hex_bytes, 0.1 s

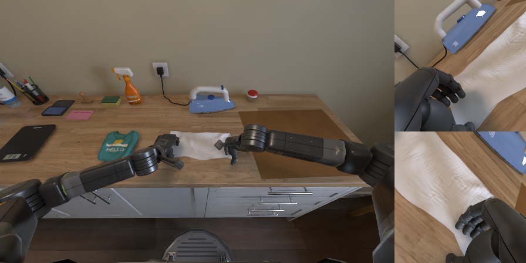R 143 549 344, 3 99 -17, -17 17 97, 40, tips 15 20 124, 21 75 125, 4 74 125, -12 75 122, -28 77 109. L -104 546 384, 8 95 30, -25 31 -92, 40, tips 15 -19 124, 21 -74 125, 4 -74 125, -12 -75 122, -27 -77 109. Base. Head 0 48. Camera 1480, 0 74 67, 100 0 0

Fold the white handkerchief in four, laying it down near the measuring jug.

7F27F7808800800800963800800800800800800800800800800800800800800800800800800800800800894800800800800800800800800800800800800800800800800800800800800
